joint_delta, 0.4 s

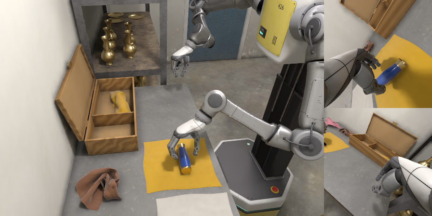R joints 44 62 -82 138 8 -65 93, 489 -131 133, 5 19 -98, 97 21 9, 7, tips 16 34 134, 16 68 135, 7 47 80, -11 44 71. L joints 8 34 -26 118 -1 -85 29, 552 344 63, 1 34 -94, -100 1 -1, 62, tips 12 -12 134, 25 -90 136, 7 -90 135, -11 -90 131. Torso joints 789. Base. Camera 710 924 742, -9 -78 -61, -99 12 0

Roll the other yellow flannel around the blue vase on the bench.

R500500500500500500500499t499500500i500500500m500500500r500500500 L373552605592585668483501t500500500i500500500m500500500r500500500 B500500500
